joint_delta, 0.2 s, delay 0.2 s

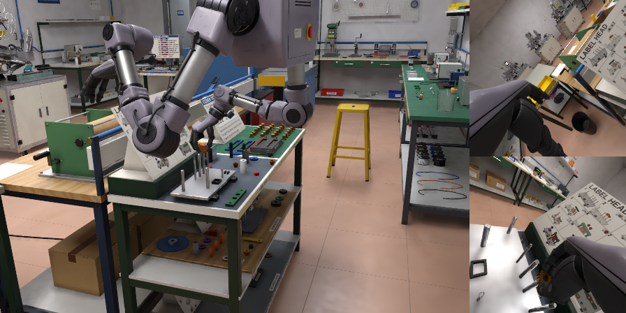R joints -9 7 113 34 -76 -46, 400 -216 936, 4 2 -100, 66 75 4, 20, tips 15 27 124, 22 63 125, 5 63 125, -12 43 56, -28 41 51. L joints 14 27 138 -160 104 -172, 438 231 1196, 13 16 -98, -99 11 -12, 96, tips 15 12 123, 26 -105 124, 5 -106 125, -16 -106 122, -40 -102 103. Torso joints 627. Base. Camera -515 1178 1424, 46 -84 -30, -88 -48 -2

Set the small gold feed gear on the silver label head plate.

R499495459502534474485t502520494i499491497m500491496r500499500l500500500 B500500500
